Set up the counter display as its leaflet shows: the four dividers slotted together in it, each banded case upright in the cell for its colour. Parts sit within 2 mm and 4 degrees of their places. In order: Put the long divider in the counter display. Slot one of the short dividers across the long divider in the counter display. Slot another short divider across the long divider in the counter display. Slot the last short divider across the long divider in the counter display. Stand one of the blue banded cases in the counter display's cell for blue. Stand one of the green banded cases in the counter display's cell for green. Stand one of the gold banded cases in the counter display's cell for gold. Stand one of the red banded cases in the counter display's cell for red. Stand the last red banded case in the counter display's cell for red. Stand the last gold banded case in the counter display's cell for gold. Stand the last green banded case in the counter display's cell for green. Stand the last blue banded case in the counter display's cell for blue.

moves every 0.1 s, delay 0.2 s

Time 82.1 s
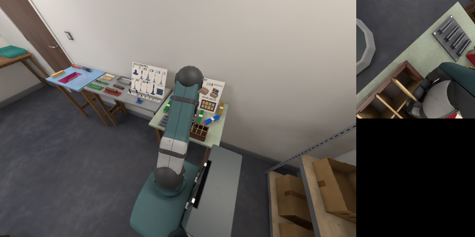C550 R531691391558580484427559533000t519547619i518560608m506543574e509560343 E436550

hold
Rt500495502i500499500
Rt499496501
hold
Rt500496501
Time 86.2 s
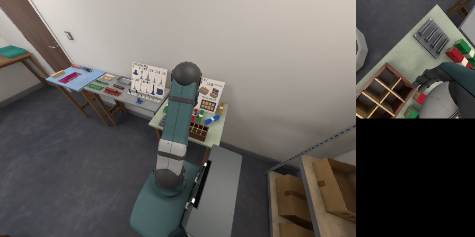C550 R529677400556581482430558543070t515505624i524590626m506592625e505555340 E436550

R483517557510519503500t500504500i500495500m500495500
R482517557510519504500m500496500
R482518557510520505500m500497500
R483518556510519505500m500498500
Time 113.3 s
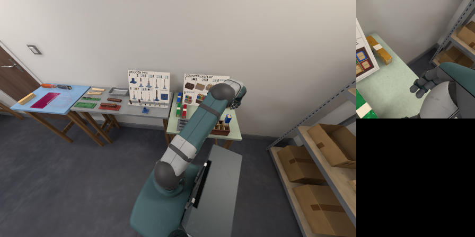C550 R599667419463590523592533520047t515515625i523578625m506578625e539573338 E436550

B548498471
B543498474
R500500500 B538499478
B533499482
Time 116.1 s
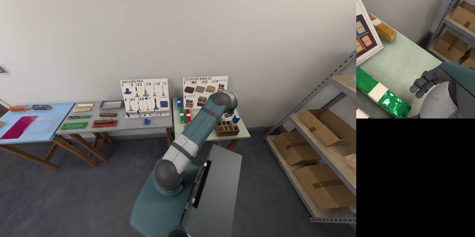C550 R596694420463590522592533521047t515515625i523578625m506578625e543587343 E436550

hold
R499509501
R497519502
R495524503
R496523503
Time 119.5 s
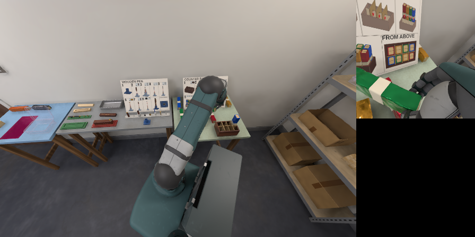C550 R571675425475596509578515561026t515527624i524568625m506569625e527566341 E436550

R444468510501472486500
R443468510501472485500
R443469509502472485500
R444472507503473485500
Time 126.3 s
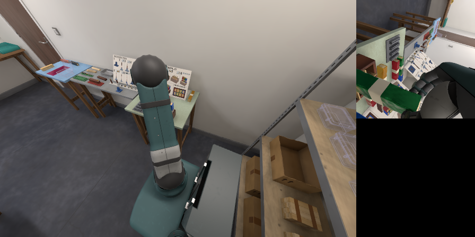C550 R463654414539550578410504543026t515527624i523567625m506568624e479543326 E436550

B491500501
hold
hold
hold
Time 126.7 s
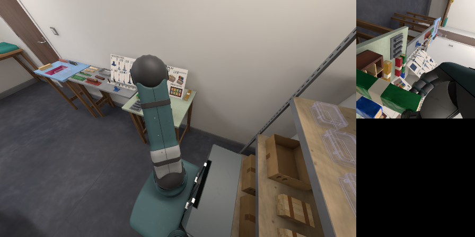C550 R463654414539550578410504543026t515527624i523567625m506568624e479543326 E436550

hold
R492500502499499501500 B500500500
R485500507498499502500
R491500523498501502500
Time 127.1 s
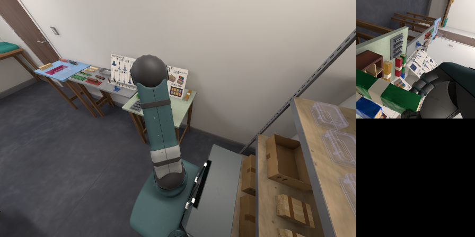C550 R463654414539550577410504543026t515527624i523567625m506568624e479543325 E436550

R502501538499503501500
R508502546499504501500
R510501545499505501500
R512501537500504501500
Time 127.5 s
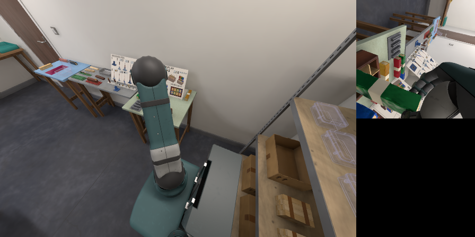C550 R461654425540552575410504544026t515527624i523567625m506568624e478548331 E436550

R513502528500504500500
R510505517
R506507509
R502506503
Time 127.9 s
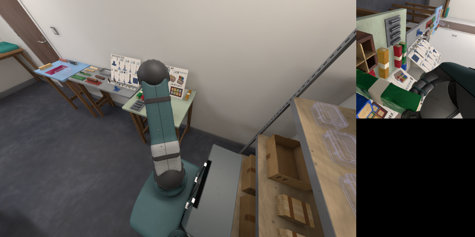C550 R466655439543553573413503550026t515527624i523567625m506568624e480552338 E436550

hold
hold
hold
R500503500501501501500
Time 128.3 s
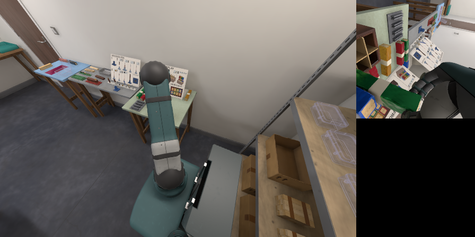C550 R467657441544553572414503550026t515527624i523567625m506568624e480554339 E436550

R500506500501501502500
R500508500
R500507500
R500507500
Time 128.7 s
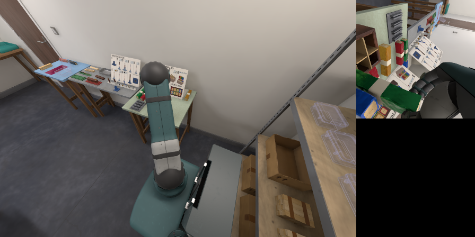C550 R467659441544553572414501551026t515527624i523567625m506568624e480554340 E436550

R500506500
R500504500
hold
hold
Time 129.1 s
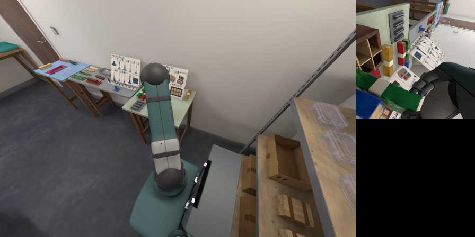C550 R467662441544553572414501551026t515527624i523567625m506568624e479556342 E436550

hold
R499509499t500510498i500495499m500494498
R498518499501499499500t500508499i500496499m500495499
R498520499t501507499i500497499m500496499
R498517500t501506499m500497499
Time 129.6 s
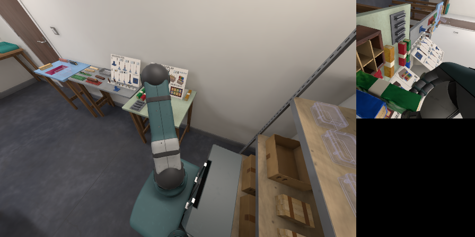C550 R467664441544553572414502551026t515526624i524567625m506568624e479557343 E436550

R499509499i499498500
Rt500505499m500497499
Rm500497499
R500500500i500498499
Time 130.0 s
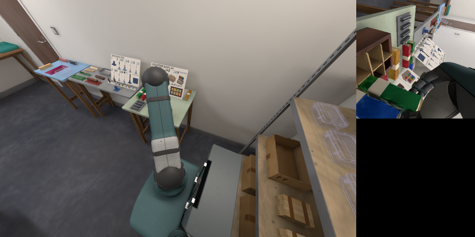C550 R466670440543552573413502550027t515526624i524568625m507569625e478562346 E436550

Rt500503499m500498499
Rt500501500i500499500m500499500
Rt500499500i500501500m500501500
Rt500497500i500504500m500503500
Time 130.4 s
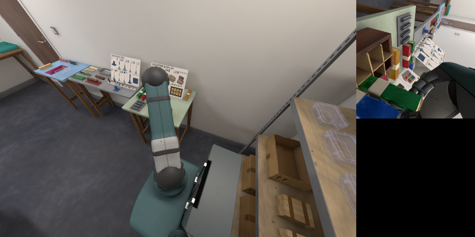C550 R467670440543552573413502550028t515525624i524568625m507569625e478562347 E436550

Rt500495500i500506500m500505500
Rt500491500i500509500m500508500
Rt500493500
Ri500504500
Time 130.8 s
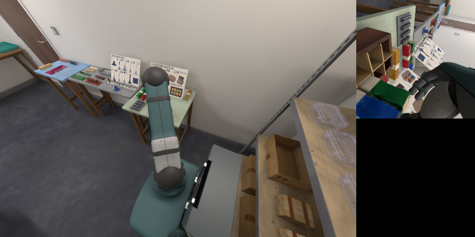C550 R466670440543552573413502550039t515520624i524574625m507574625e478562347 E436550

hold
hold
R499498499
R497490494500499500500
R495482486
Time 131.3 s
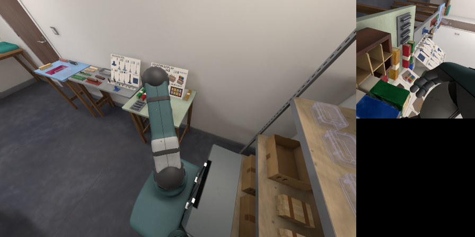C550 R466670440543552573413502550047t515516624i524578625m507578625e478562347 E436550

R497481474499500503500
R502487468496503507500
R518495477493510513500
R533502490491517517500
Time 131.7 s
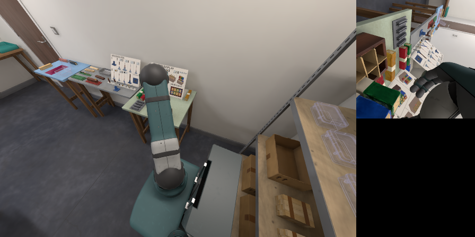C550 R465664433542554573413500550047t515516624i524578625m507578625e479554339 E436550

R542505498491520519500
R543505499491521520500
R543505499492522520500
R544505498492522519500
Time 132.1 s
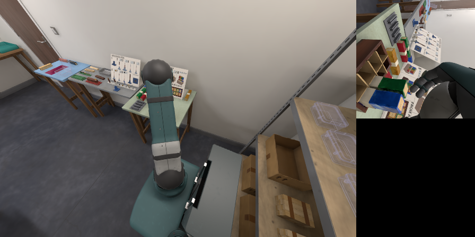C550 R478665428541572556429487569047t515516624i524578625m507578625e485551337 E436550

R544506499493523519500
R544505499494523519500
R544506498495523518500
R544506498496523518500
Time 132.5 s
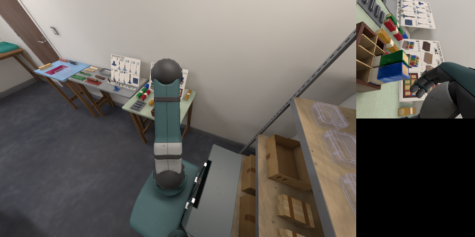C550 R495668426532588535460480589047t515516624i524578625m507578625e493551337 E436550

R544506498496524518500
R544506497497524518500
R544506497498524517500
R544507496498524517500
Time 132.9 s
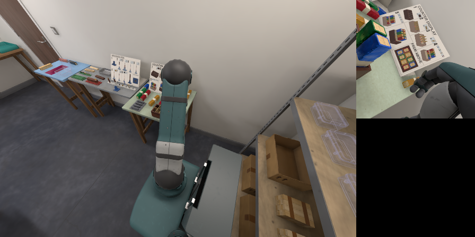C550 R510671425519596521493480598047t515516624i524578625m507578625e499552338 E436550

R544506496498525517500
R544506496499525517500
R544507496499525516500
R543507496499525516500
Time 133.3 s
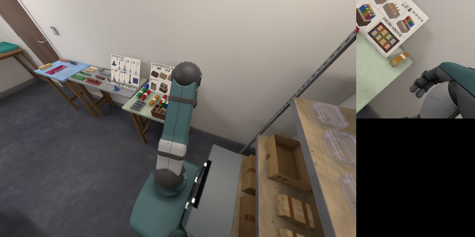C550 R526673424500599515532486594047t515516624i524578625m507578625e507554338 E436550

R544507495500525515500
R544508494501525515500
R544508494501526515500
R543507494501526515500
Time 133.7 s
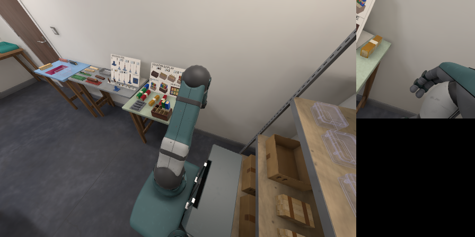C550 R543676422482597517565499576047t515516624i524578625m507578625e515557339 E436550

R543507494501526514500
R543507494501526514500
R540507494501524512500
R535506494502521510500
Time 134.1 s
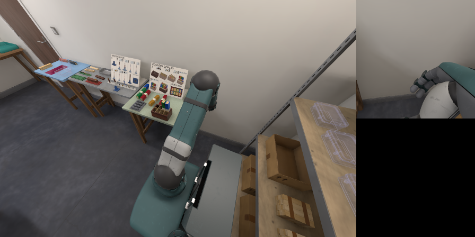C550 R560679421470591527587515547047t515516624i524578625m507578625e523562339 E436550

R526505495501516507500
R518503496501511505500
R510502498
hold
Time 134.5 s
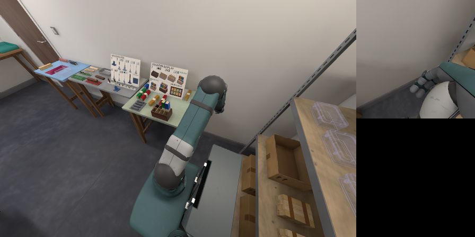C550 R574682419466585539594530518047t515516624i524578625m507578625e530567340 E436550

R501499499500500500500
hold
hold
hold
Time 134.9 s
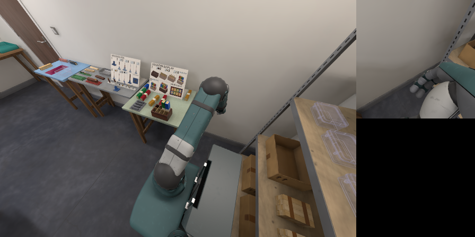C550 R576682419466585541594531515047t515516624i524578625m507578625e531567339 E436550

B504500501
B512500502
R499500501 B522500503
B531500504
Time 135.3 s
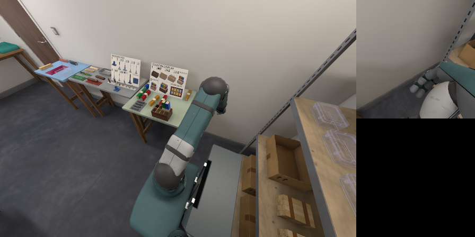C550 R575682419466585541594531515047t515516624i524578625m507578625e530567340 E436550

B539500506
B546500508
B553500509
B559501509
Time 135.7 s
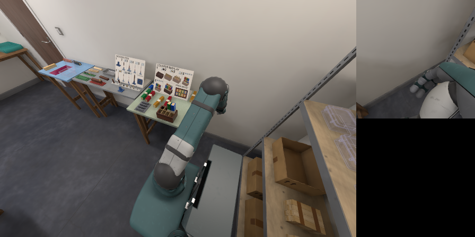C550 R576682419466585541594531515047t515516624i524578625m507578625e530567340 E436550

B564501510
B568501510
B572501509
B573501510
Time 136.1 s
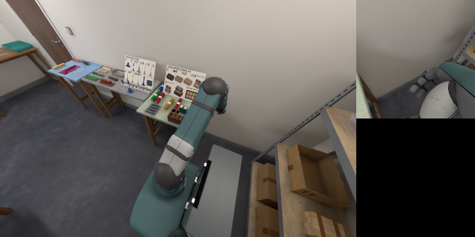C550 R576682419466585541594531515047t515516624i524578625m507578625e531567340 E436550

B573501510
B573501510
B572501510
B569500509
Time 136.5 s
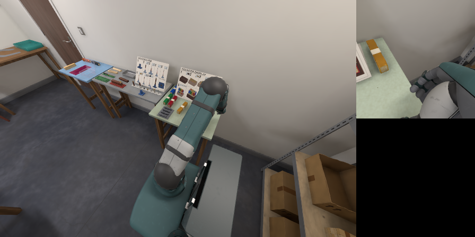C550 R576682419466585541594531515047t515516624i524578625m507578625e535567338 E436550

B564500509
B559500509
B553501509
B546500507
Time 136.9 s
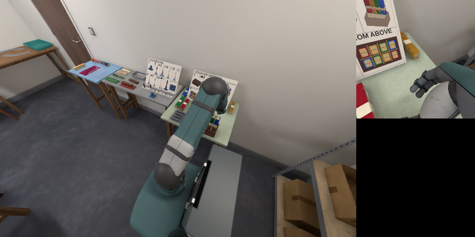C550 R576682419466585541594531515047t515516624i524578625m507578625e534567338 E436550

B539500505
B530500504
B522500504
B513500502
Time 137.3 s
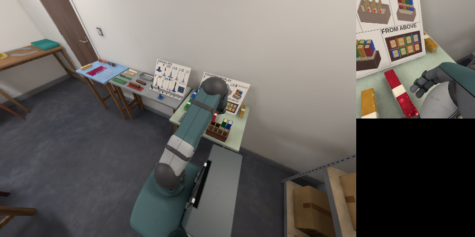C550 R576682419466585541594531515047t515516624i524578625m507578625e531567339 E436550

B506500500
B506500496
B514500489
B524500481
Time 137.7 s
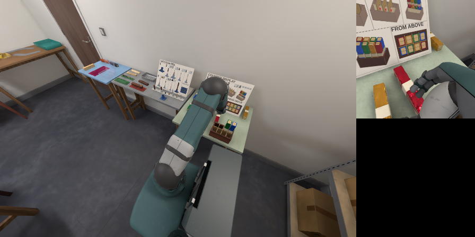C550 R576682419466585541594531515047t515516624i524578625m507578625e531567339 E436550

B532499474
R500500500 B540499467
B548498462
B555498458
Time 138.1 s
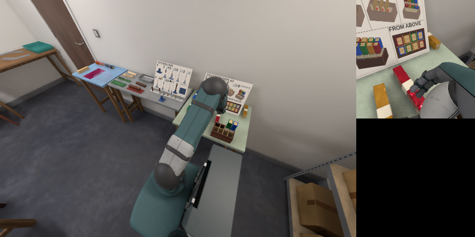C550 R576682419466585541594531515047t515516624i524578625m507578625e532567339 E436550

R499500500 B561498453
B565497450
B569497445
B572496444
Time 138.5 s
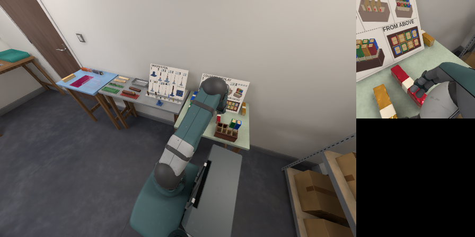C550 R576682419466585541594531515047t515516624i524578625m507578625e533567339 E436550

B574496444
R501500500 B574496443
B573496445
B571496445
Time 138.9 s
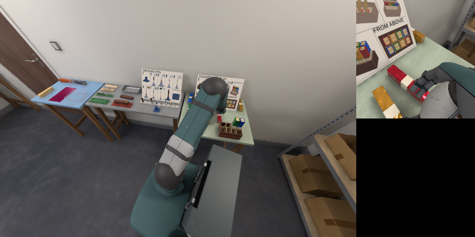C550 R576682419466585541594531515047t515516624i524578625m507578625e534567338 E436550

R500500500 B568497448
B564497452
B559497455
B553498459
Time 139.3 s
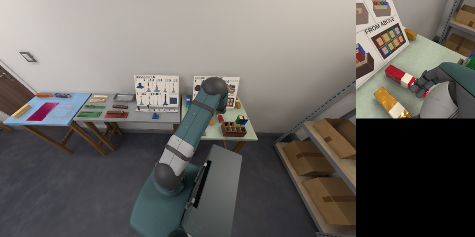C550 R576682419466585541594531515047t515516624i524578625m507578625e533567338 E436550

B545498465
B538498471
R501500500 B530499477
R500500500 B522499486
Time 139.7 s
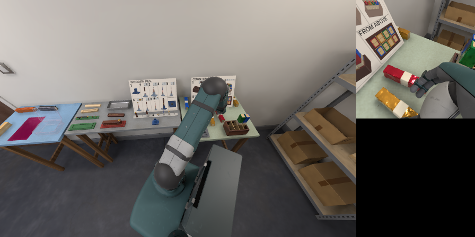C550 R576682419466585541594530515047t515516624i524578625m507578625e531567339 E436550

R499500500 B513499491
hold
hold
hold
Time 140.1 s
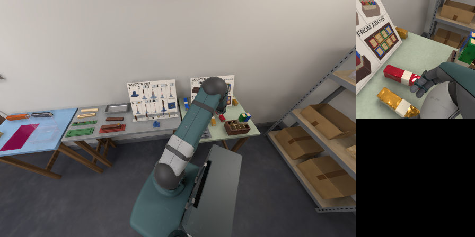C550 R576682419466585541594531515047t515516624i524578625m507578625e531567339 E436550

hold
hold
R494508498500499500500 B500500500
R487517497500498500500
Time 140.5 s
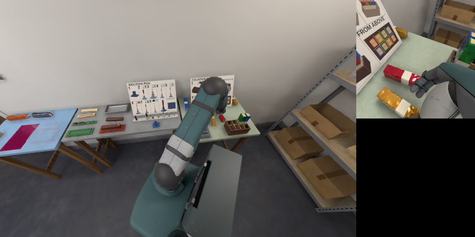C550 R576682419466585541594531515047t515516624i524578625m507578625e531567339 E436550

R482524496500498500500
R481525496500498500500
R484521496500498500500
R488515497
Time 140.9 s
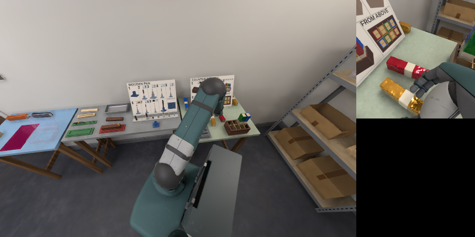C550 R571689418465585540594531517047t515516624i524578625m507578625e531569341 E436550

hold
R498502500
hold
hold
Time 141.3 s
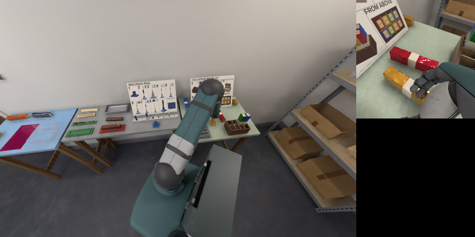C550 R566695417464585539593531519047t515516624i524578625m507578625e530572343 E436550

R508500493
R517500485499502499500
R524500479499503499500
R526499479499503499500
R522499482499503499500
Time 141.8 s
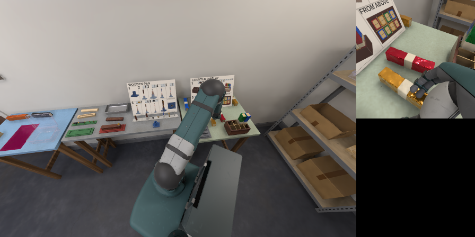C550 R571695413466585539594530517047t515516624i524578625m507578625e533571341 E436550

R516500486500502499500
R509501492500501499500
hold
hold
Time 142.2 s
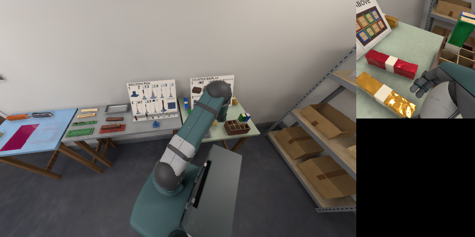C550 R578694407468586540595529513047t515516624i524578625m507578625e536571339 E436550

hold
R499508502
R498518504500499500500
R497523505
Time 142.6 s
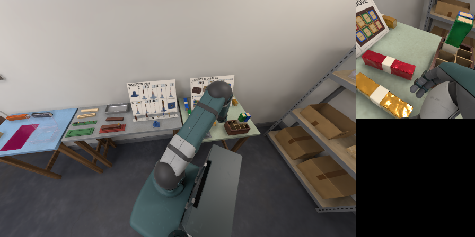C550 R579696406469586540595528513047t515516624i524578625m507578625e536572339 E436550

R497522504500499500500
R497519503500499500500
R498515502
R499509501
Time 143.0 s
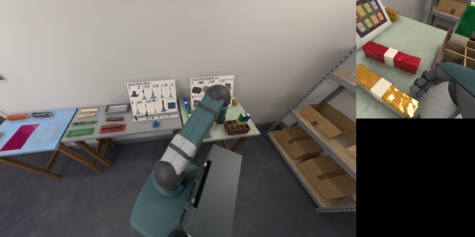C550 R578704408468586539595529514047t515516624i524578625m507578625e538577342 E436550

hold
hold
hold
Rt500506500i500495500m500496500
hold
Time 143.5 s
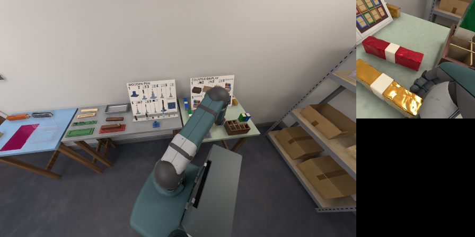C550 R578707408468586539595529515047t515516624i524578625m507578625e538580343 E436550

Rm500496500
Rt500504500i500496500m500496500
Rt500504500i500496500m500496500
Ri500496500m500496500
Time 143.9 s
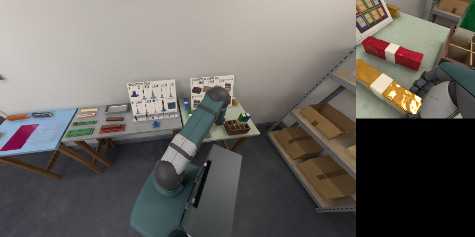C550 R578707408468586539595529515037t515521624i524573625m507574625e538580343 E436550

Rt500504500i500496500m500496500
Rt500499500i500501500m500496500
R500495500t500503499i500499500m499500500
R500486500t501510498i500496499m499498499
R499473500500499500500t501517496i499493498m499495498
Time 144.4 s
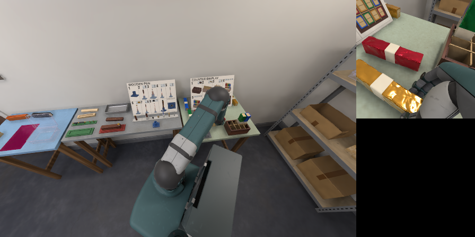C550 R578707408468586539595529515031t515523625i524570625m507569625e538580343 E436550

R498460500500498499500i499492498m500493498
R488455501499493497500t501514496i499491498m500492498
R471457501498484493500
R457462502498476489500
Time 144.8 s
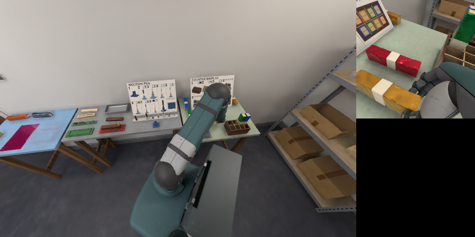C550 R578697408468586539595528516026t515528624i524569625m506569625e536573340 E436550

R450467503497473487500
R448470503497472486500
R447472503498471486500
R446472503498471485500
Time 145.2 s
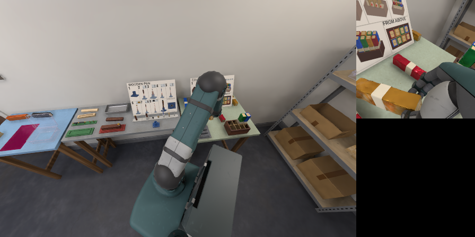C550 R563681408471592527589515542025t515528624i524568625m506568625e525558335 E436550

R446473503498471485500
R446473503499472485500
R447473502499472485500
R447474502500472485500
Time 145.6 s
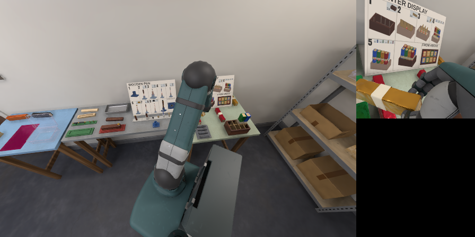C550 R541668408486598514562498578025t515528624i524568625m506568625e510546327 E436550

R447476502500472485500
R448480502501472485500
R450485502501473484500
R452490501502474484500
